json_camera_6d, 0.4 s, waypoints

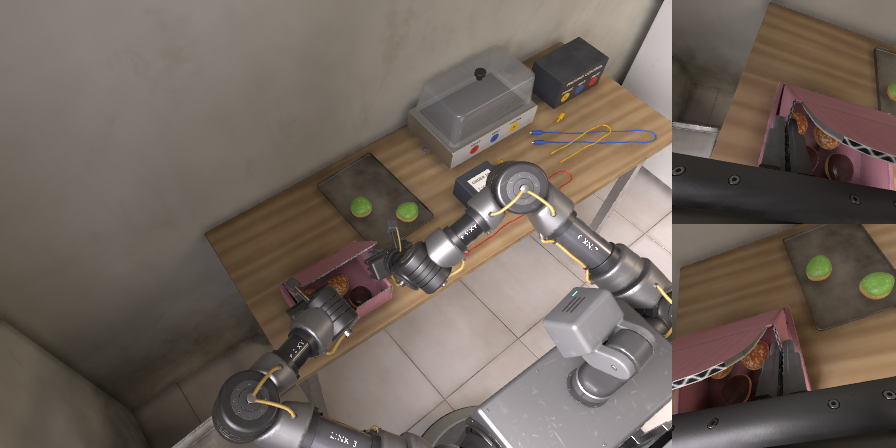R 96 75 1367, -33 -8 94, 86 -43 26, 2. L -80 176 1314, -34 -8 94, 81 -53 25, 2. Base. Camera 1362, -6 -54 -84
{"right": {"position": [0.096, 0.075, 1.367], "rotation": [-0.384, -0.899, -0.212, 0.863, -0.431, 0.263], "gripper": 0.002}, "left": {"position": [-0.080, 0.176, 1.314], "rotation": [-0.478, -0.845, -0.241, 0.812, -0.530, 0.246], "gripper": 0.002}, "base": [0.000, 0.000, 0.000]}

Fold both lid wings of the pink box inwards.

{"right": {"position": [0.103, 0.098, 1.385], "rotation": [-0.356, -0.885, -0.301, 0.858, -0.437, 0.271], "gripper": 0.000}, "left": {"position": [-0.073, 0.199, 1.331], "rotation": [-0.446, -0.832, -0.329, 0.813, -0.531, 0.239], "gripper": 0.000}, "base": [0.000, 0.000, -0.001]}
